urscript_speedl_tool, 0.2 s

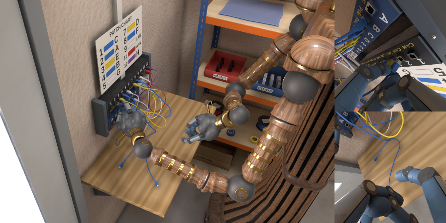R 141 1016 993, -70 68 23, 61 73 -29, 0, tips 0 18 151, 27 0 179, 0 -24 111, -27 0 179. L -151 941 1090, -36 2 93, -93 3 -36, 0, tips 0 -33 116, 11 0 180, 0 8 148, -12 0 180. Base. Camera 1254, 3 66 75, 100 -5 0

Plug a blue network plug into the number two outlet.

speedl(in_tool([0.000, 0.000, 0.000, 0.00, 0.00, 0.00]), a=5) # right
rq_move(255) # right
set_thumb([0.000, 0.001, 0.010]) # right
set_index([0.000, 0.000, 0.000]) # right
set_middle([0.000, 0.000, 0.000]) # right
set_ring([0.000, 0.000, 0.000]) # right
speedl(in_tool([-0.005, 0.012, 0.004, 0.15, 0.00, -0.08]), a=5) # left
rq_move(255) # left
set_thumb([0.000, 0.000, 0.000]) # left
set_index([0.000, 0.000, 0.000]) # left
set_middle([0.000, 0.000, 0.000]) # left
set_ring([0.000, 0.000, 0.000]) # left
set_base([0.000, 0.000, 0.00])
